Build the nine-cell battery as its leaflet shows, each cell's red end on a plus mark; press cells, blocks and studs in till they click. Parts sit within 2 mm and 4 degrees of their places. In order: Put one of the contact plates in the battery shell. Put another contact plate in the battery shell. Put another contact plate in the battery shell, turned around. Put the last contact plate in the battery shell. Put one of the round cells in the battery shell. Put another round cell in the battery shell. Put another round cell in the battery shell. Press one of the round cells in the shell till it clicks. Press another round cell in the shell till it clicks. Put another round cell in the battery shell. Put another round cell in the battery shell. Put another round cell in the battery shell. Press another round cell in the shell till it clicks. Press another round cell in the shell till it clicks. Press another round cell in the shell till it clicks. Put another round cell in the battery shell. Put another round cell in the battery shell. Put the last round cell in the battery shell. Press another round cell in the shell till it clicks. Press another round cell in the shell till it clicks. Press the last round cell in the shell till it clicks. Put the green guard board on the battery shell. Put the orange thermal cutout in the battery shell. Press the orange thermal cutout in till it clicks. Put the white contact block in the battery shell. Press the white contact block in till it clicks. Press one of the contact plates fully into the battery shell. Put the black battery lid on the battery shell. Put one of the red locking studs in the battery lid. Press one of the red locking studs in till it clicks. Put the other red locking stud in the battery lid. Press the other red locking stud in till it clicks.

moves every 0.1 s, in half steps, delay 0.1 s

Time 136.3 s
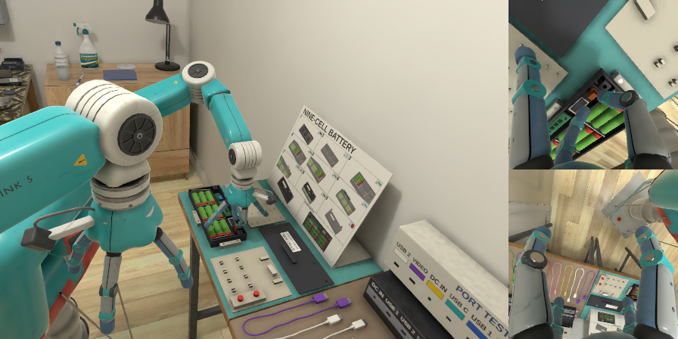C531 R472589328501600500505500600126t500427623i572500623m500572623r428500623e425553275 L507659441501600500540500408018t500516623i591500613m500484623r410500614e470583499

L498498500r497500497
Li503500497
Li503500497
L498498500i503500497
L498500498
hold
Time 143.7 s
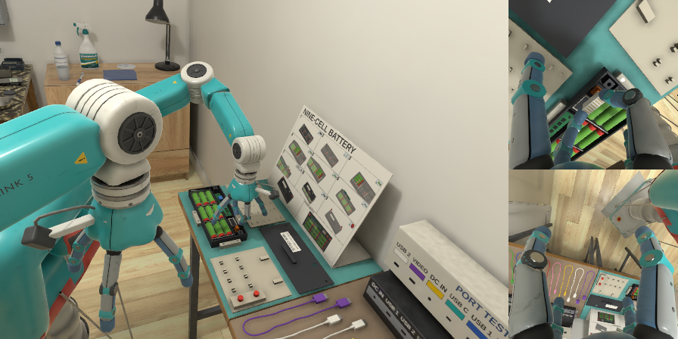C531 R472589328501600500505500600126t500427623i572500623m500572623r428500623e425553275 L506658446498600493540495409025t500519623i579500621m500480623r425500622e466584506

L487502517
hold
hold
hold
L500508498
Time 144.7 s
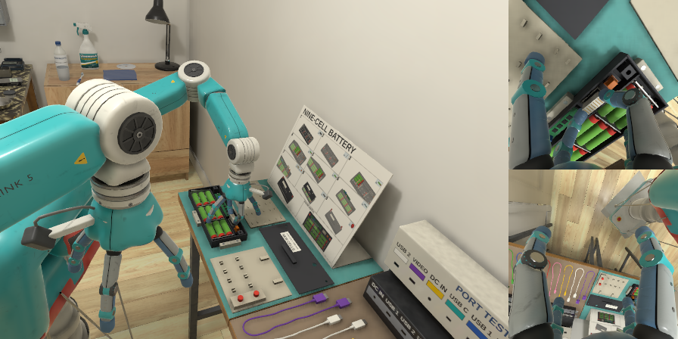C531 R472589328501600500505500600126t500427623i572500623m500572623r428500623e425553275 L505662449497600493541495409025t500519623i579500621m500480623r425500622e465585508

L498504500
L498502500
hold
hold
hold
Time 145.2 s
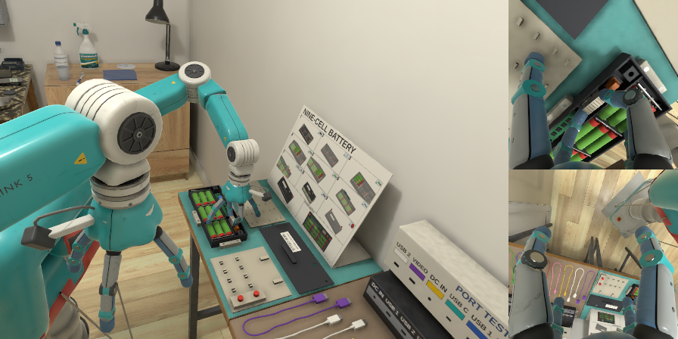C531 R472589328501600500505500600126t500427623i572500623m500572623r428500623e425553275 L504664449497600493541495409025t500519623i579500621m500481623r425500622e466586508

Lt500496498m500507497
L500496500t500499500m500501500
L500494500t500501500m500498500
L500490500t500502500m500497500
L498484500
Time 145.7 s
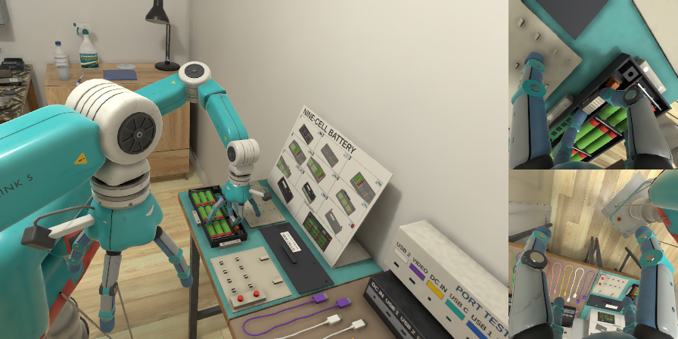C531 R472589328501600500505500600126t500427623i572500623m500572623r428500623e425553275 L505663449497600493541495409030t500521623i579500621m500478623r425500622e465586508

L498480500502500500500t500502500i501500499r499500499
L498478498507500496500i508500495m500499500r491500496
L497480497513500493500i511500493m500499500r486500493
L495486497511502495500t500501500i511500493r484500491
Li509500493r488500492
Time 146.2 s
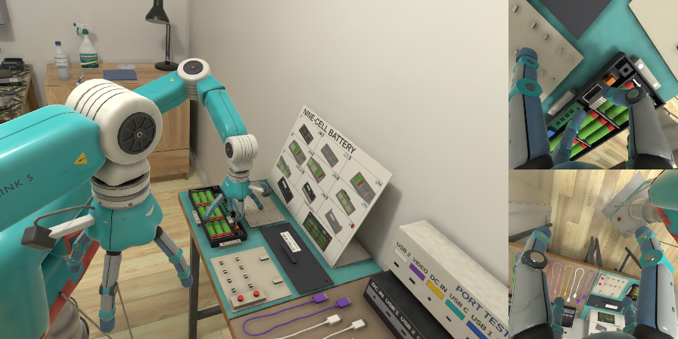C531 R472589328501600500505500600126t500427623i572500623m500572623r428500623e425553275 L504659449500600500541500409033t500523623i589500615m500477623r412500615e466583506

Li507500495m500499500r493500494
Lr496500496
L498498500498500500500i503500497r497500497
L491504498493500497500
L485510495487500495500r497500497
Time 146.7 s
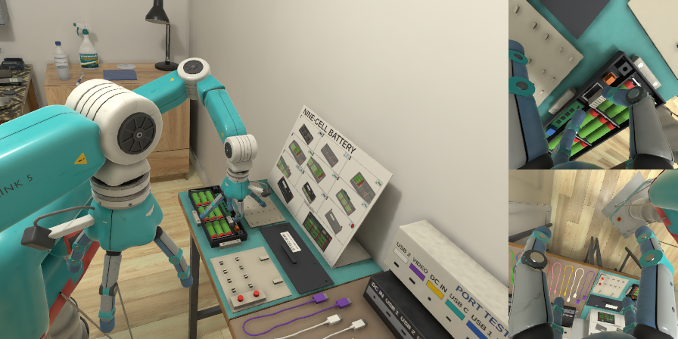C531 R472589328501600500505500600126t500427623i572500623m500572623r428500623e425553275 L504659449501600498540498409034t500524623i595500609m500476623r407500611e465583507

L487514495r497500497
L493514497
L498512498500500498500
L498508500
hold
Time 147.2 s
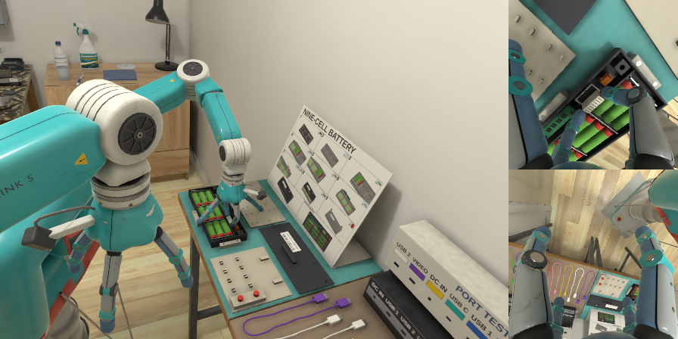C531 R472589328501600500505500600126t500427623i572500623m500572623r428500623e425553275 L502663448503600494540493409034t500524623i596500609m500476623r407500612e464585509

hold
hold
Lt500495500m500504500
hold
Lt500495500m500504500
L500498500t500499500m500501500
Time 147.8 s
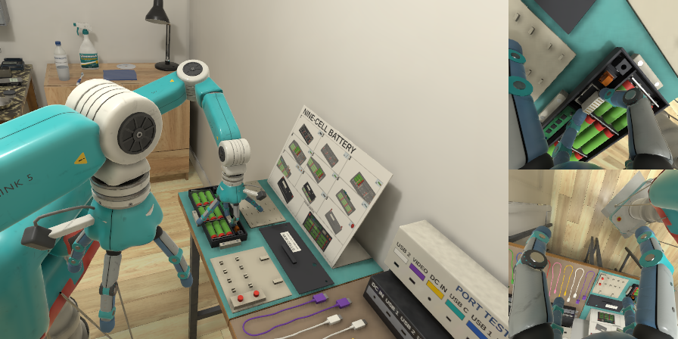C531 R472589328501600500505500600126t500427623i572500623m500572623r428500623e425553275 L502663448503600494540493409028t500520623i596500609m500478623r407500612e464585509

Lt500497498i499500501m500506498r497500498
Lt500495497i495500504m500509496r501500500
Lr503500502
Lt500494498i495500504m500508497r505500504
L498496500i495500504r505500504
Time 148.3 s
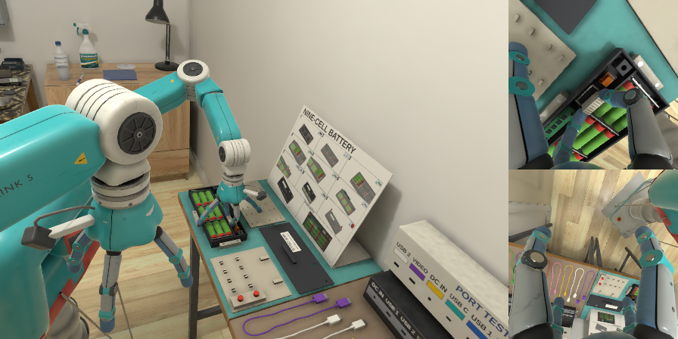C531 R472589328501600500505500600126t500427623i572500623m500572623r428500623e425553275 L502663448503600494540493409026t500519623i591500612m500480622r410500613e464585509

L498494500i495500504r506500504
L498490500i494500504
L498486500i494500504r504500502
L502486502497500505500i495500503r504500502
L507488503492500512500i495500503r505500503
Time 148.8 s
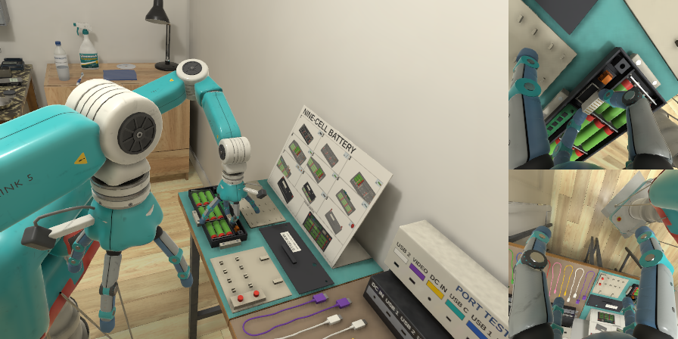C531 R472589328501600500505500600126t500427623i572500623m500572623r428500623e425553275 L502661448502600493540493409026t500519623i583500618m500479623r417500618e464585509

L510494506489500517500
L510498508490500519500
L507500505493500514500
L502500502
hold
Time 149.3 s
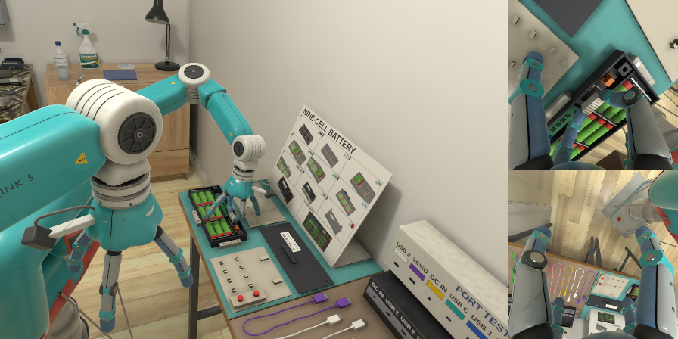C531 R472589328501600500505500600126t500427623i572500623m500572623r428500623e425553275 L504661449490598486541491409026t500519623i580500620m500479623r421500620e465588509

hold
hold
L498500500498500500500
L498504498496500499500
L498506498
L498506500
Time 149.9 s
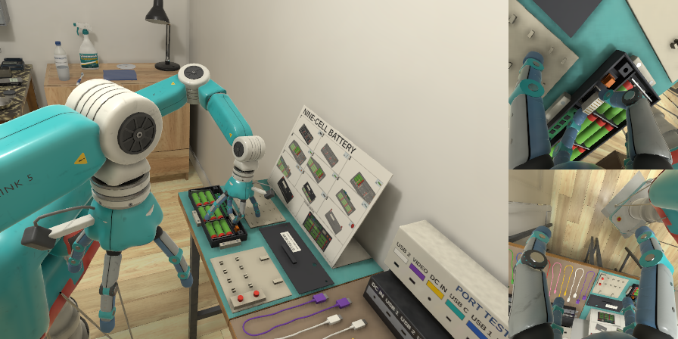C531 R472589328501600500505500600126t500427623i572500623m500572623r428500623e425553275 L504662449490598484541489410026t500519623i580500620m500479623r421500620e464588510

L500504500
L500504500
L498502500
L498502500
hold
